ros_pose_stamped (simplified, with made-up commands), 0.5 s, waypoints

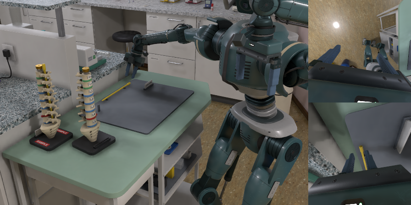R 205 -792 870, 33 -2 -94, -54 81 -21, 32. L 323 334 1261, 0 0 -100, 0 -100 0, 110. Base. Camera 954 999 1639, -40 -80 -44, -89 46 -2
right_pose: {position: {x: 0.2054, y: -0.7919, z: 0.8696}, orientation: {x: -0.298, y: 0.939, z: -0.061, w: 0.159}}
right_gripper: {position: 0.0319}
left_pose: {position: {x: 0.3225, y: 0.3345, z: 1.2613}, orientation: {x: 1.000, y: 0.000, z: 0.000, w: 0.000}}
left_gripper: {position: 0.1100}
base: {forward: 0.0000, left: 0.0000, turn_left: 0.000}

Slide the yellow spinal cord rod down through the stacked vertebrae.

right_pose: {position: {x: 0.2091, y: -0.7923, z: 0.8301}, orientation: {x: -0.295, y: 0.940, z: -0.061, w: 0.159}}
right_gripper: {position: 0.0229}
left_pose: {position: {x: 0.3226, y: 0.3344, z: 1.2613}, orientation: {x: 1.000, y: 0.000, z: 0.000, w: 0.000}}
base: {forward: 0.0000, left: -0.0001, turn_left: 0.000}
